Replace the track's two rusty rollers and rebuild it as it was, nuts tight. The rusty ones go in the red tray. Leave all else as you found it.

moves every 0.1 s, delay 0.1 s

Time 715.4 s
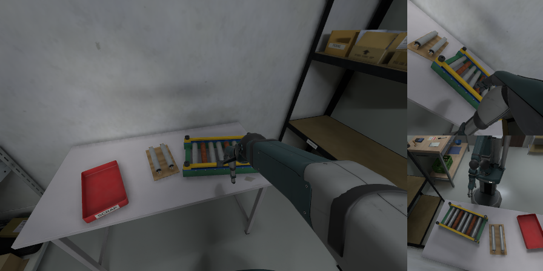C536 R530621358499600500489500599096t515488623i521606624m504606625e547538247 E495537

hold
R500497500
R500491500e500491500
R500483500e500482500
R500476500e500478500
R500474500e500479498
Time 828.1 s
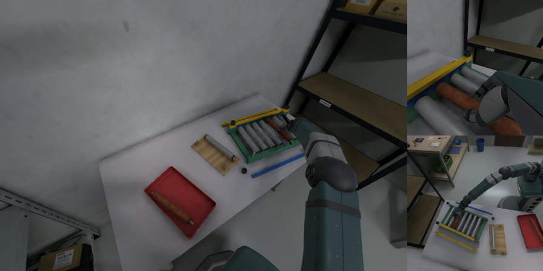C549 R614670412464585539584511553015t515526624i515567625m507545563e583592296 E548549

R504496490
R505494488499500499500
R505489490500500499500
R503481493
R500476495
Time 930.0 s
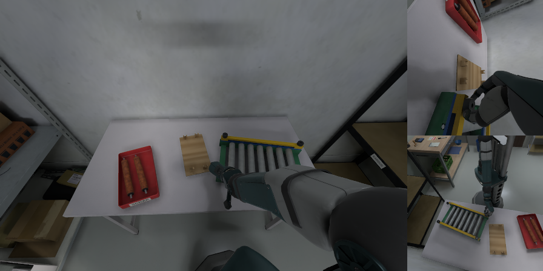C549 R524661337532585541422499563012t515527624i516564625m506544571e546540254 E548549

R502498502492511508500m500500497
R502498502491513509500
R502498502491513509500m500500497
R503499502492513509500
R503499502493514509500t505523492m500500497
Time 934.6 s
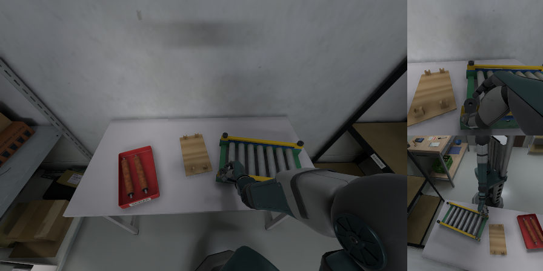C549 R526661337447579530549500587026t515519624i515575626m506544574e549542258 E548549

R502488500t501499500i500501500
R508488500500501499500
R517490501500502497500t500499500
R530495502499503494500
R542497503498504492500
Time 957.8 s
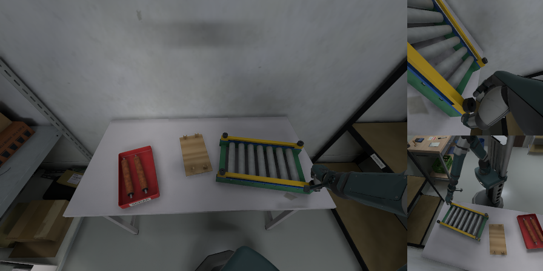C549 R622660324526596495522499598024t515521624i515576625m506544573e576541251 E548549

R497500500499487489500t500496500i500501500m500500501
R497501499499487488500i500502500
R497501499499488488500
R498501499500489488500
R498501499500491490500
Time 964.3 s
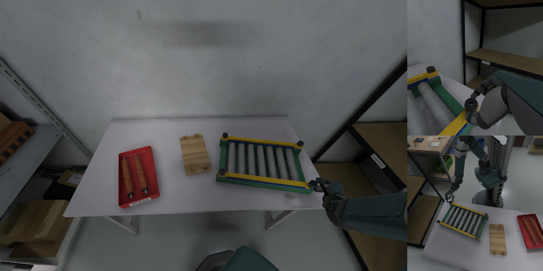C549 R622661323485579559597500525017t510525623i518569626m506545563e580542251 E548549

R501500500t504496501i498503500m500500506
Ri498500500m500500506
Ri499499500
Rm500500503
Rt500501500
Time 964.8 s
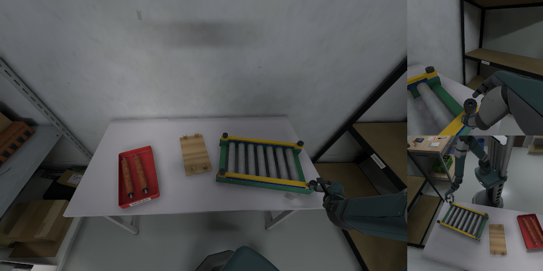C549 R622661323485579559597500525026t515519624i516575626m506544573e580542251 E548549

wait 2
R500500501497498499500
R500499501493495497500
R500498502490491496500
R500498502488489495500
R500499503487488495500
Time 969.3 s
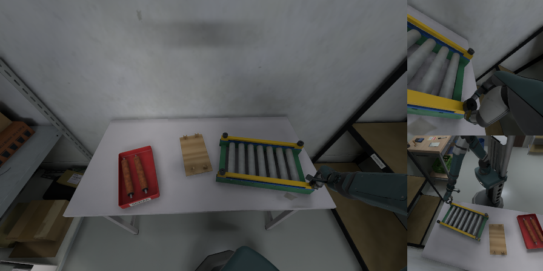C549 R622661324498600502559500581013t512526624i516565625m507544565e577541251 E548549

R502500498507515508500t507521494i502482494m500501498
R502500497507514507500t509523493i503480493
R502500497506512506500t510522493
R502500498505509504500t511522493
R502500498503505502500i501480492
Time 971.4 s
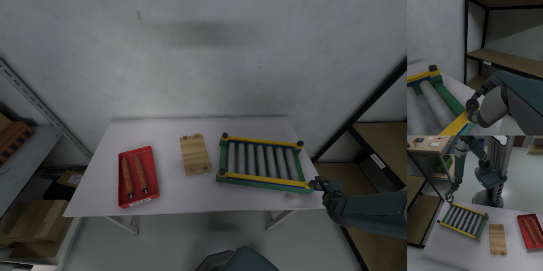C549 R621661324484580558596500527011t509529623i515566625m507545562e579542251 E548549

Rt500496500i499502500
Rt500494501i499504500
Rt504491501i499507500m500499505
Rt505493501i500506500m500498507
R501500500t505496501i500503500m500499508
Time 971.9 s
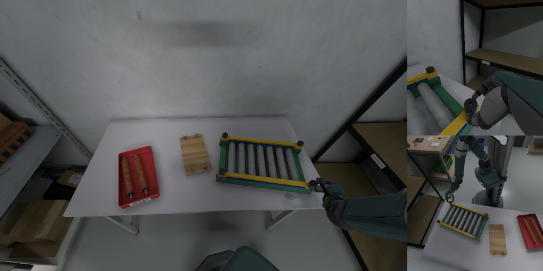C549 R622661323485579559597500525020t509523623i515572626m507545564e580542252 E548549

Rt503499501m500500506
Rm500500504
Rt501500500m500500503
Rt501500500
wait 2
R500494500
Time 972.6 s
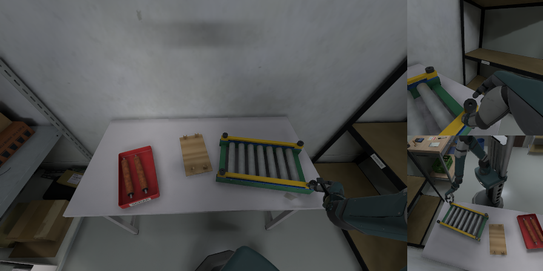C549 R622661323485579559597500524025t515519624i515575626m507543574e580542252 E548549

R499486499t500494500i500505500
R496474494t500482500i500517500
R492465488t500476500i500523500
R489458483
R487455480
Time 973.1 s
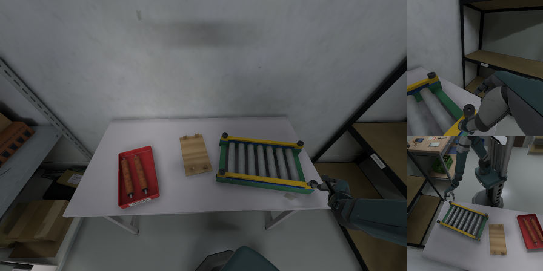C549 R621651321485579559597500524049t514503625i515591626m507543574e573537242 E548549

R487456480500501500500
R488461482
R491472488
R495483493
R498493498
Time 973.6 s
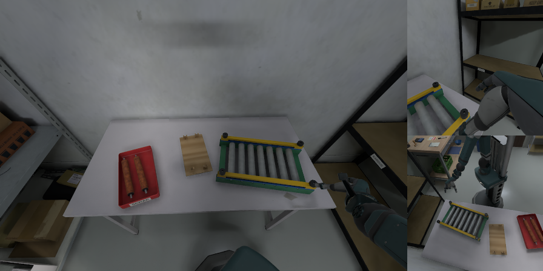C549 R615630311486579560597500523062t515494624i515599626m507543574e556532219 E548549

R499498500
hold
hold
hold
hold
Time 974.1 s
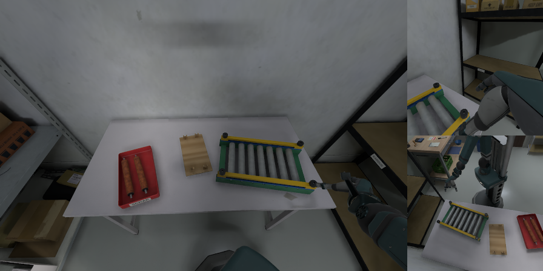C549 R614629310486579560597500523062t515494624i515599626m507543574e554532216 E548549

hold
hold
hold
hold
hold
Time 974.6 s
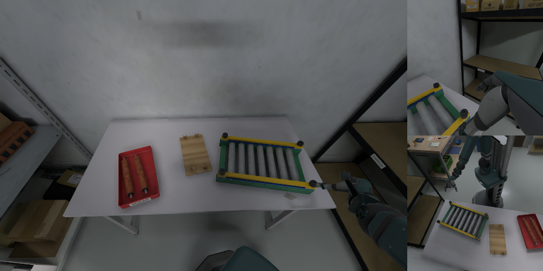C549 R614629310486579560597500523062t515494624i515599626m507543574e554532216 E548549

done
